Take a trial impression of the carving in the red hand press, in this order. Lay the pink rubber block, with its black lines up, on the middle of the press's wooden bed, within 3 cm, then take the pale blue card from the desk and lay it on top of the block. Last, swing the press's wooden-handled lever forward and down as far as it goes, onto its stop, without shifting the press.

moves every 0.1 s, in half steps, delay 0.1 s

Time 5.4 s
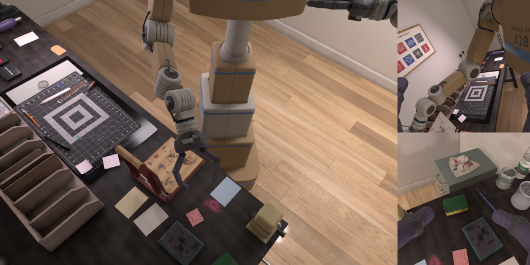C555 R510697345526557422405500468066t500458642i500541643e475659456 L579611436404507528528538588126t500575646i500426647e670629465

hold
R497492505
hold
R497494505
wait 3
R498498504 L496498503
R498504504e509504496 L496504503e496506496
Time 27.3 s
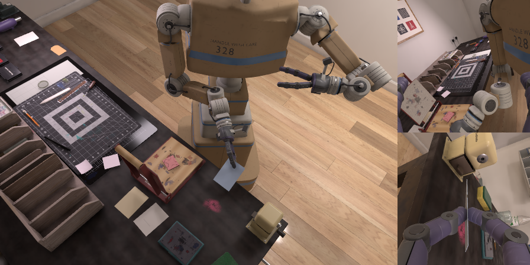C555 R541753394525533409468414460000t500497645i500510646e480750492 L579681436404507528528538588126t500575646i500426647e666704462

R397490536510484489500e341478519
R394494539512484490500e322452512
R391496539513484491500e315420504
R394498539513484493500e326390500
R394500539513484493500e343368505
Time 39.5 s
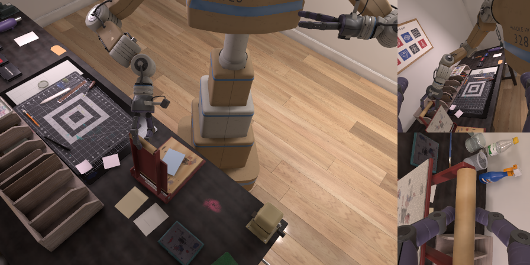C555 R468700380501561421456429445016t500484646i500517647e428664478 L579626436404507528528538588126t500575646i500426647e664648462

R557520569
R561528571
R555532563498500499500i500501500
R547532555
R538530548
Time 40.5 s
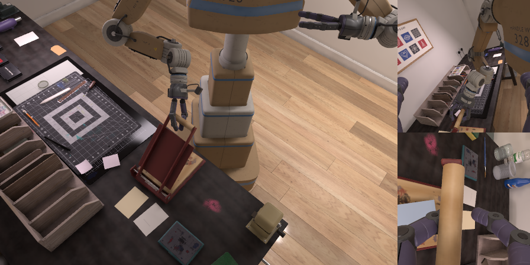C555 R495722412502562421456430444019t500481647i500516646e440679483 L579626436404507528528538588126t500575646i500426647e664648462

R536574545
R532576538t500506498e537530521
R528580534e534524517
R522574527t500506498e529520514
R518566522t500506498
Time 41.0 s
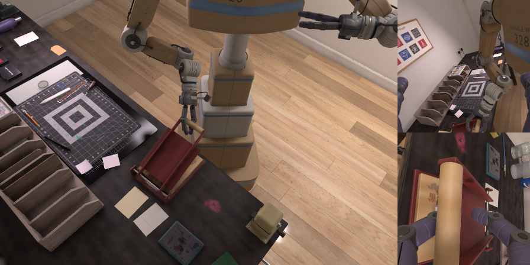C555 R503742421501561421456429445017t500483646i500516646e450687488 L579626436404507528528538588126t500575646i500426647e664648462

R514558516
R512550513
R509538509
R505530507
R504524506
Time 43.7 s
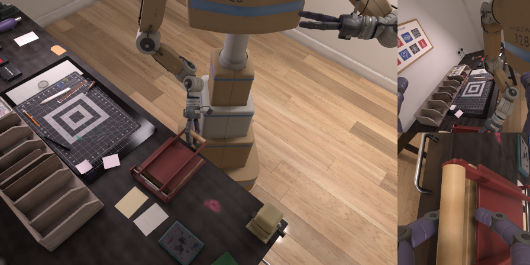C555 R507766425501562421456430444030t500477645i500523646e461692493 L579626436404507528528538588126t500575646i500426647e664648462

R502496514t500500501
R502496514
R504494515
R503492517
R502490519
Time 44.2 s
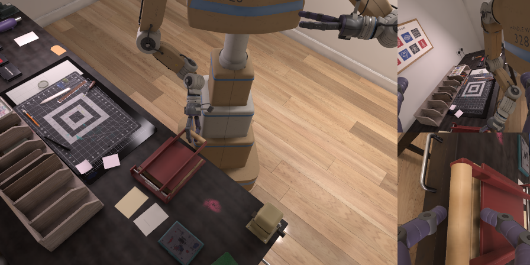C555 R507765428501562421456430444038t500472646i500527646e462693495 L579626436404507528528538588126t500575646i500426647e664648462

R500488522
R499482529
R500474536
R501464538
R500448540e487500531
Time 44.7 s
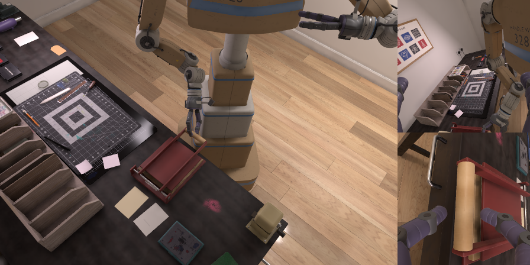C555 R508761435501562421456430444038t500472646i500527646e460693498 L579626436404507528528538588126t500575646i500426647e664648462

R498434535e486500542
R497426523e488500546
R498430513e496500545
R499444506497500501500e501500538
R500460504e504500529
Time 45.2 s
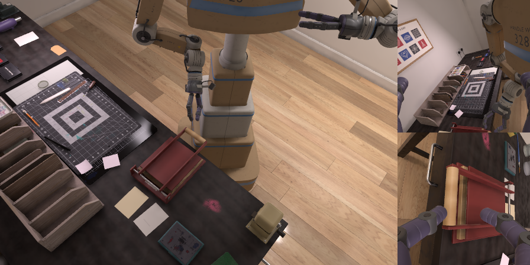C555 R508746442501562422456430444038t500472646i500527646e457693508 L579626436404507528528538588126t500575646i500426647e664648462

Re504500515
R497494501
hold
hold
hold
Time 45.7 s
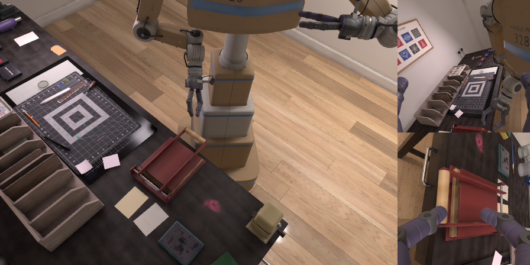C555 R508741442501562421456430444038t500472646i500527646e457692512 L579626436404507528528538588126t500575646i500426647e664648462

hold
hold
hold
hold
hold
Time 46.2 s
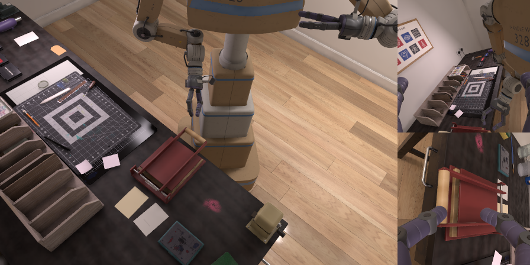C555 R508741443501562421456430444038t500472646i500527646e457692512 L579626436404507528528538588126t500575646i500426647e664648462

done
